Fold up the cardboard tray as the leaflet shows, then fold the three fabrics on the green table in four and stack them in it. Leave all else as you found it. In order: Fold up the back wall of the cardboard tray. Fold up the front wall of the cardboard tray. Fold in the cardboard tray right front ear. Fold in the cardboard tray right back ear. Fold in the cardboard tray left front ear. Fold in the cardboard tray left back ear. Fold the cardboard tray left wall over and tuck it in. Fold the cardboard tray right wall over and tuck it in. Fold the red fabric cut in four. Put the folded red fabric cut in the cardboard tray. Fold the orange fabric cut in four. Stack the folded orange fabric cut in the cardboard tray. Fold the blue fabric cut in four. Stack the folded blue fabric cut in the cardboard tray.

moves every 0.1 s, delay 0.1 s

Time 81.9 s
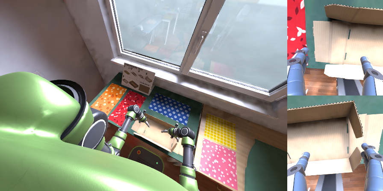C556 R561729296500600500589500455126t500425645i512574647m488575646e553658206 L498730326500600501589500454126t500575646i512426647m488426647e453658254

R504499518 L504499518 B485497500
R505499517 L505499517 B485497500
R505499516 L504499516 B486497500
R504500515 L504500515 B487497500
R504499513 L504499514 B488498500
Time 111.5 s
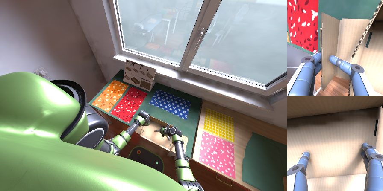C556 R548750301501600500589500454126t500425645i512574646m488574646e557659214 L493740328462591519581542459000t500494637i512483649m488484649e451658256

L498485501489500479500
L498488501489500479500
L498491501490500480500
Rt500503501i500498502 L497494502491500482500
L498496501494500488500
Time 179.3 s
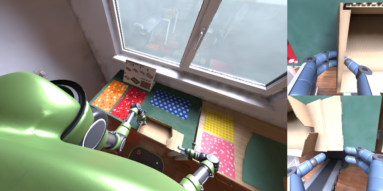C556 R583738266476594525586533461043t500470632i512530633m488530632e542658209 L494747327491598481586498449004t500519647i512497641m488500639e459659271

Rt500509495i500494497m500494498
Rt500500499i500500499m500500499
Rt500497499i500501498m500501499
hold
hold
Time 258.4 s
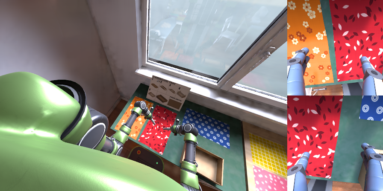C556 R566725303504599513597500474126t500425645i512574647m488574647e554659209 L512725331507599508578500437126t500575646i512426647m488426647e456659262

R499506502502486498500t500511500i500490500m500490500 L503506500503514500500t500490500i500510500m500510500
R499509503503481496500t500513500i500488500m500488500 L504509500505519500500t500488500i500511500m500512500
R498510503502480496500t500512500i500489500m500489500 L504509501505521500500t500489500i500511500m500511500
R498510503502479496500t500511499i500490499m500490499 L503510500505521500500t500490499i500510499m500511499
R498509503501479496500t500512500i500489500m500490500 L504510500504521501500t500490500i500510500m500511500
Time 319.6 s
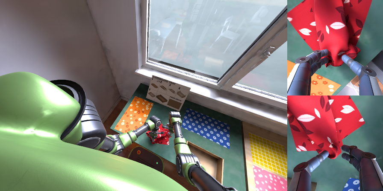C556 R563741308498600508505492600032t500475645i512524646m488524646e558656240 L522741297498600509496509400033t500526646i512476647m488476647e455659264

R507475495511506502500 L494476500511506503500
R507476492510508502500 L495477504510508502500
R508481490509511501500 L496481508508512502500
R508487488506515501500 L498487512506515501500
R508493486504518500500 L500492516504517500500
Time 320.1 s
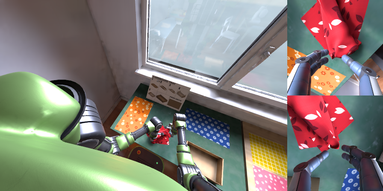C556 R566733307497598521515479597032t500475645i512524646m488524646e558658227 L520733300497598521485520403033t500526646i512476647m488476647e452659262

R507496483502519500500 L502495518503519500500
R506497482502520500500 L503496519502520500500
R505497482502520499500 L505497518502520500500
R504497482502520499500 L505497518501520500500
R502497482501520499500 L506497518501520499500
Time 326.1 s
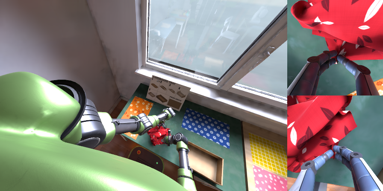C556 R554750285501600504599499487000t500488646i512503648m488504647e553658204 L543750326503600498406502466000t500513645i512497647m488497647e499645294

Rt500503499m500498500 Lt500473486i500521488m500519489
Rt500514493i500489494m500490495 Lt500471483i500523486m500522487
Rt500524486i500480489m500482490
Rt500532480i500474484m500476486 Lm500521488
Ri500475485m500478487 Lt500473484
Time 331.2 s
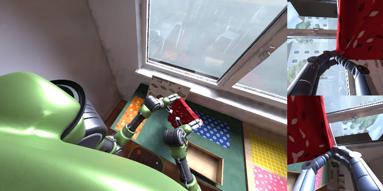C556 R584644295589509545511401498000t500491645i512499646m488501646e563657197 L561644340589509544489599502000t500509643i512497646m488499644e455659264

hold
hold
hold
hold
hold
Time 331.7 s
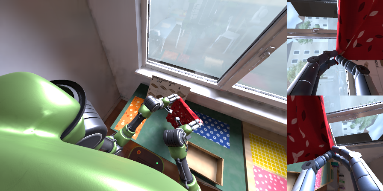C556 R584644295589509545511401498000t500491645i512499646m488501646e564657197 L561644340589509544489599502000t500509643i512497646m488499644e455659263

hold
hold
hold
hold
hold
hold
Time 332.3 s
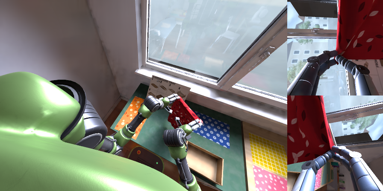C556 R584644295589509545511401498000t500491645i512499646m488501646e564657197 L561644340589509544489599502000t500509643i512497646m488499644e455659263

hold
hold
hold
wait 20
R498510497499502501500 L500510501499501501500
R497520495499503503500 L500520503499503503500
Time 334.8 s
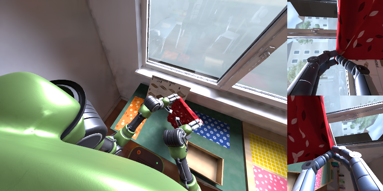C556 R584644295589509544512401498000t500491645i512499646m488501646e564657197 L561645341589509544489599502000t500509643i512497646m488499644e455659263

R493526493498504504500 L497526502498504504500
R488525492498504504500 L493525500498504505500
R482523490498504505500 L486522497498503505500
R478521488498503505500 L481520494498503505500
R476521487497502506500 L477520491498502506500
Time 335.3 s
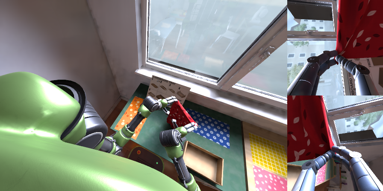C556 R578655293591516539518402500000t500491645i512499646m488501646e565656197 L558655340591516539482598500000t500509643i512497646m488499645e453659261

R474522487497502507500 L475521490497501507500
R473523487496501507500 L473523490497500508500
R473523486496501508500 L472524490497500508500
R473524486496500508500 L471524489497500508500
R473524486496500509500 L471524489497500508500
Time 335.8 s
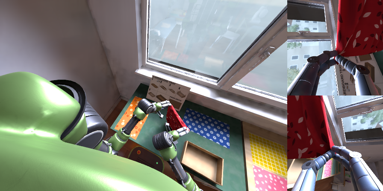C556 R568664288589527537528404504000t500491645i512499646m488501646e568657198 L548665336589527536472596496000t500509643i512497646m488499645e448658255

R473525486496500509500 L471524489497499509500
R473525486496501509500 L471524489497499509500
R473525486496501509500 L472524489497499509500
R473525486496501509500 L472525489497500509500
R473525486496500509500 L472525489496500509500
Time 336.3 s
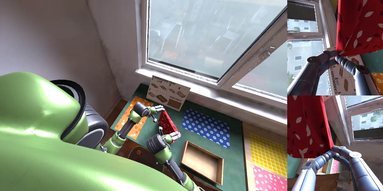C556 R555676283584541535540409509000t500491645i512500646m488501646e569657201 L535676330584541535460591491000t500509643i512497646m488499645e443656247

R473526487496500509500 L472526489496500509500
R473526487495500509500 L472526489496499510500
R473526487495500510500 L472526489496499510500
R473526486495500510500 L472526489496500510500
R473527486496500511500 L471526489497500510500
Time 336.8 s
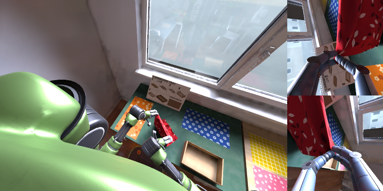C556 R545686279579552533551415514000t500491645i512500646m488501646e570657203 L525686326579552532449585486000t500509643i512497646m488499645e440654241

R473527486496500510500 L472527489497500510500
R473527486495500510500 L472527489496500511500
R473527487495500510500 L472526490496500511500
R473527487495500511500 L472526490496499510500
R474527487495500511500 L472526489496499510500
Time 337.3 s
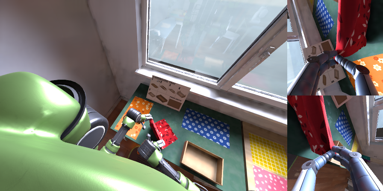C556 R533698274570564530562424518000t500491645i512500646m488501646e570657205 L513698321570565529438576482000t500509643i512497646m488499645e439652236

R475525487495500510500 L474525490497499510500
R482518490 L481518493498500507500
R490510493498500504500 L489510496499500504500
hold
L499500501
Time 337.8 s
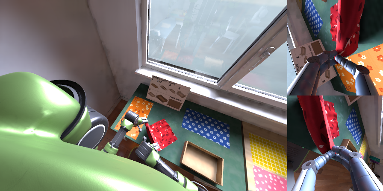C556 R526704271564572527569430521000t500491645i512500646m488501646e570657206 L506705318565572527432570479000t500509643i512497646m488499645e439651233

hold
hold
hold
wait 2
R511503500499500501500 L509502503500499501500
R522506503499499502500 L519504505500499503500
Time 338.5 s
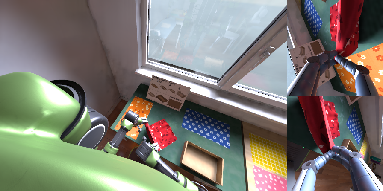C556 R526705271564572527569431521000t500491645i512500646m488501646e570657205 L507705318564572527431569478000t500509643i512497646m488499645e439651234

R531508505498499503500 L527506507499499504500
R533508505498498503500 L529507507499499504500
R533508505498498503500 L530507508499498503500
R533508505498498503500 L529508507499498503500
R532510506498498503500 L529509508499498504500
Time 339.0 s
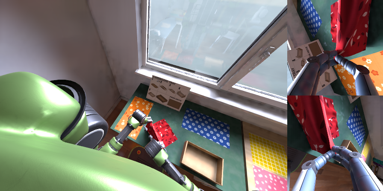C556 R540708274559576526572435524000t500491645i512500646m488501646e572655196 L519709321560576527428565475000t500509643i512497646m488499645e440655246

R532511506498499504500 L528510508498499504500
R531514507498499504500 L528513510498499504500
R531516509498499504500 L527515511498499505500
R530519510498498504500 L526518512498498505500
R530521511498498505500 L526519513498498506500
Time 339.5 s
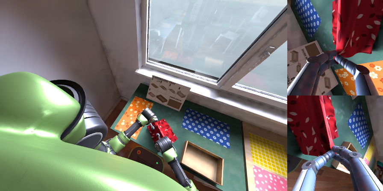C556 R551714278555580525575440527000t500491645i512500646m488501646e568654189 L529714325555580525425560473000t500509643i512497646m488499645e448658257

R529522511497498505500 L525521513498498506500
R528523510497498506500 L524522513498499506500
R525523509497499506500 L522523512497499506500
R523525509496499507500 L521524512497500507500
R521526508496500507500 L519525511496500508500
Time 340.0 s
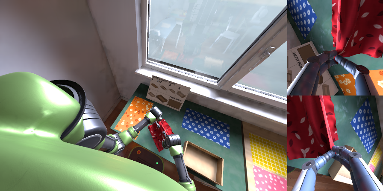C556 R562724283547585523580448531000t500491645i512500646m488501646e559655191 L539724329547585523421552469000t500508643i512497646m488499645e460659268

R520527507496500508500 L518526510496500508500
R519527506496500508500 L518526510496500509500
R518527506495500508500 L517526509496500509500
R516527505495500509500 L515526509496500510500
R515527504495500509500 L513527508496500510500
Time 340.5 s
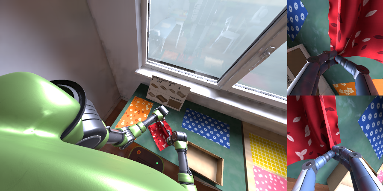C556 R570736287535592517586461534000t500491644i512500646m488501646e554657199 L547737333535592517414539466000t500508643i512497646m488499645e475656279

R513527503495500510500 L512526507496500510500
R511526503495500510500 L510525506496500510500
R508518501496500507500 L506517504497500508500
R504510499
R501503498
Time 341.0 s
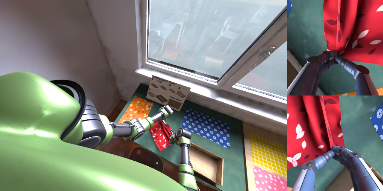C556 R573744288525596513589472535000t500491644i512500646m488501646e554659208 L550745334525596512411528464000t500508643i512497646m488499645e488651288

hold
hold
hold
hold
hold
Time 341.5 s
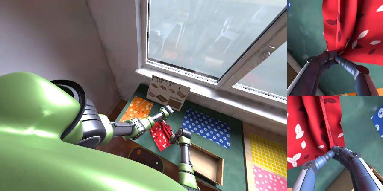C556 R573744288525596513589472535000t500491644i512500646m488501646e554659209 L551745335525596512411527464000t500508643i512497646m488499645e489651288

hold
hold
hold
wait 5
R499504498499499502500 L499503501500500501500
R499507498498499503500 L499507501499500503500
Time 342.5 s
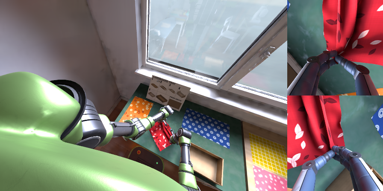C556 R573745288525596512589473536000t500491644i512500646m488501646e554659209 L551745335525596512411527464000t500508643i512497646m488499645e489650288

R499511498498500504500 L499510501499500504500
R500511498498500503500 L499510500498500504500
R500508498498500502500 L498507500
hold
hold
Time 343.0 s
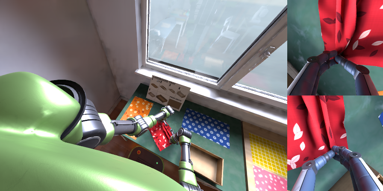C556 R573748288521597510590477536000t500491644i512500646m488501646e555659212 L550749334521597510410523464000t500508643i512497646m488499645e494647291

L498500500
hold
hold
hold
R501500499t500525485i500481488m500482489 L500500501t500479488i500520488m500516490
R502500499t500510493i500497495m500498496 Lt500492496i500506495m500502497
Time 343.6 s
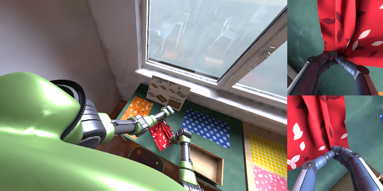C556 R573748288520597510590477536000t500491644i512500646m488501646e555659212 L551749334520597509410523464000t500508643i512497646m488499645e494647292

R502500499t500489500i500514500m500515500 L501499502t500509501i500487499m500485501
R503500500500500500500t500480501i500521500m500522501 L501499502t500517503i500480500m500483501
Rt500477503i500527501m500528502 L502499502t500520503i500479500m500478501
R503499502t500485502i500520501m500518502 L502500501t500512502i500486501m500486501
R502499501i500511500m500509500 L502500500t500506501i500495501m500492501
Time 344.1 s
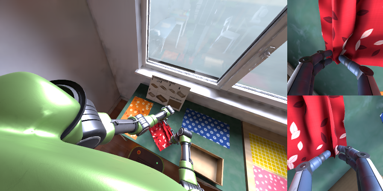C556 R574748289520597510590478536035t500474645i512525646m488526647e555659213 L552749336520597510410523464029t500523645i512476646m488478646e496646293

R502500501t500494501i500503500 L502501500t500504501m500498500
R502501501 L502501500
R502500501t500495500 L502500501t500504501
R501493499501500498500 L501493500501500498500
R499485498502500496500t500497500 L499485500502500496500t500502501
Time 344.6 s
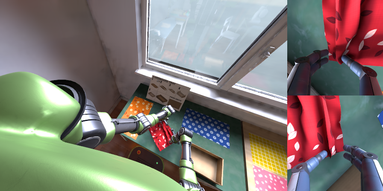C556 R576748289520597510590478536041t500470645i512528646m488528646e555659213 L553748336520597510409522464033t500526645i512476647m488476646e497645294

R498478497503500494500t500499501 L496478499503500494500
R497474496503500493500t500502500 L495474499504500493500t500498500
R496474495503500493500t500503500 L494474499504499493500
R497475496503500494500 L495475499503499494500
R498483498502500496500 L497482500502500496500
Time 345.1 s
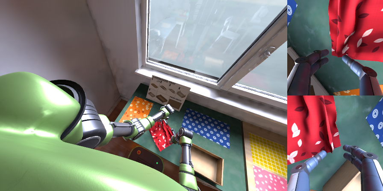C556 R575739288528595513588469536041t500470645i512528646m488528646e553658205 L552739336528595514412531465033t500526646i512476647m488476646e485653286

hold
hold
hold
L499500499
hold
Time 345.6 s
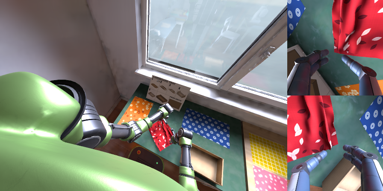C556 R575736288530594515587466535041t500471645i512528646m488528646e553658204 L551736336530594515413534465033t500525646i512476647m488476646e483653284

R500499500500496500500 L493499495500496500500
R503498502500490501500 L484497490500489501500
R505496504500483502500 L476497484499483502500
R505496506500480503500 L471496480499480503500
R504496507499479503500 L471496478499479503500
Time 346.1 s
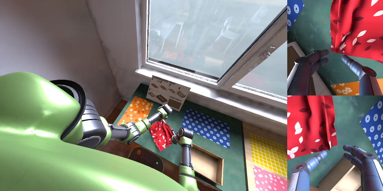C556 R576735289527595518583467546041t500471645i512528646m488528646e553658206 L546735333527595518417532454033t500525646i512476647m488476646e477656280

R503496509498479503500 L472496477499479503500
R502495510498479503500 L474496477499479502500
R501496511498479502500 L475497476498479502500
R501497512498479502500 L478498476498479502500
R501498514498479502500 L480499476497479502500
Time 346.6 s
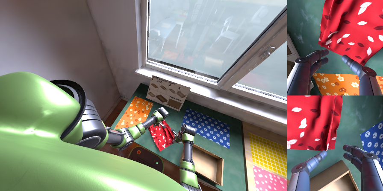C556 R577734294516596523564472572041t500471645i512528646m488528646e555659212 L534734323516596524436528429033t500525646i512476647m488476646e468658273

R500499515498479502500 L484500476497479502500
R499501515497479502500 L486500477497479502500
R499501515497479501500 L489501477497479502500
R498501515497480501500 L490501477497480501500
R496501516497480501500 L492502477497480501500
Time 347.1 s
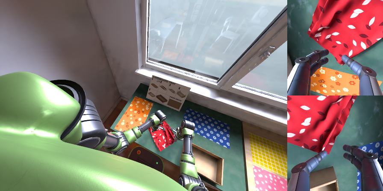C556 R577734299507597523543476587041t500471645i512528646m488528646e558659221 L528734314507597523457524413033t500525646i512476647m488476646e462659268

R495501516497480501500 L493502477497480501500
R494501516497480501500 L494502477497480501500
R493501516497480500500 L495501477497480500500
R491501516497480500500 L496501478497480500500
R490501515497479500500 L497502478497479500500
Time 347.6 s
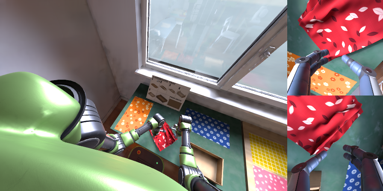C556 R575735306499598520516481597041t500471645i512528646m488528646e559657231 L526735305499598520484520403033t500525646i512476647m488476646e457659265

R489503513497479499500 L500503480496482499500
R490506512497479498500 L502505484496486498500
R491508511496479498500 L504507487495490497500
R492509510496478497500 L505507489495492497500
R493510510496478497500 L506508490494493497500
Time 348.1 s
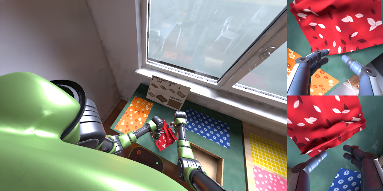C556 R571738313496599513482486597041t500471645i512528646m488528646e559656240 L527737297497599513508513401033t500525646i512476647m488476646e455659264

R492510509496478497500 L506508490494493497500
R494508508497482498500 L505507491495495498500
R496504505498489498500
L501501497499499499500
R499500500
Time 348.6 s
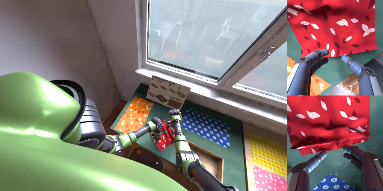C556 R569741315496600508460491591041t500471645i512528646m488528646e558654246 L529740294498600507515507401033t500525646i512476647m488476646e456659264

hold
hold
hold
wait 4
R498507500498500499500 L500509501498499500500
R496515501495500498500 L501517502496498499500
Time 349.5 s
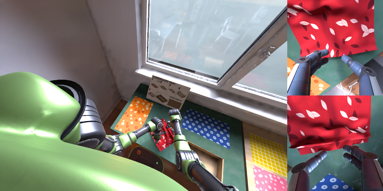C556 R568741315497600508460492591041t500471645i512528646m488528646e558654247 L529740294499600507515507401033t500525646i512476647m488476646e456659264

R496519501494500498500 L501522502496498499500
R497519501495500498500 L501521502497499499500
R499515499 L500517500
R499511499 L499513499499500500500
R499508498 L500509499
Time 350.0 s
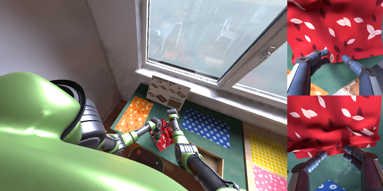C556 R567748315499600501460499592041t500471645i512528646m488528646e558650256 L529748294500600502517502401033t500525646i512476647m488476646e460659266

R499506498 L500507499
R500504499
hold
hold
hold
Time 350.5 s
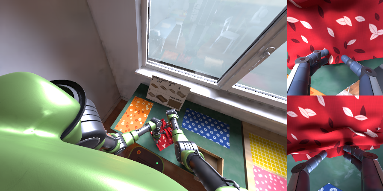C556 R568750316500600501460499592041t500471645i512528646m488528646e558649258 L529750295500600501517501401032t500524645i512476647m488476646e461659268

Rt500505499i500496499m500496499 Lt500497501i500505500m500503501
R500502499t500515496i500488498m500489498 Lt500496501i500506500m500504501
Rt500525491i500481495m500481495 Lt500496500m500504500
Rt500528488i500478493m500478493 Lt500495500i500506500m500506500
Rt500521490i500481493m500481493 Lt500501500i500506500m500506500
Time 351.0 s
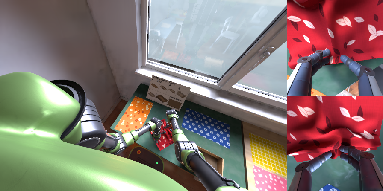C556 R567751316499600501460499592003t500492638i512512642m488512642e558649258 L529750295500600501517501401024t500521645i512481647m488480647e461659268

Rt500513495i500486495m500486495 Li500506500
Rt500509498i500489497m500489497 Li500506500m500506500
Ri500489497m500489497 Li500506500m500506500
Rt500511496i500487496m500488496 Li500506500m500506500
Rt500512494i500486494m500486494 Li500506500m500506500
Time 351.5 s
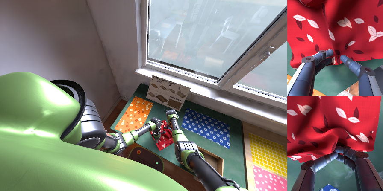C556 R567750316499600501460498592000t500497638i512507643m488507643e558649258 L529750295500600502517502401016t500522645i512490647m488487647e461659267

Rt500513494i500485494m500486494 Li500506500m500506500
Rt500514493i500485493m500485493 Li500506500m500506500
Li500506500m500506500
Ri500484492m500484493 Li500506500m500506500
Rt500515492 Li500505500m500506500
